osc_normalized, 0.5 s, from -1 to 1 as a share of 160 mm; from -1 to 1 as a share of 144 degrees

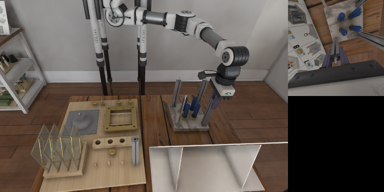R 722 414 172, 0 0 -100, -100 5 0, 22. Base. Camera 1183 65 646, -74 8 -67, 8 100 3

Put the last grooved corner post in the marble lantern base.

[-0.001, 0.000, 0.003, 0.000, 0.000, 0.000, 0.31, 0.000, 0.000, 0.000]
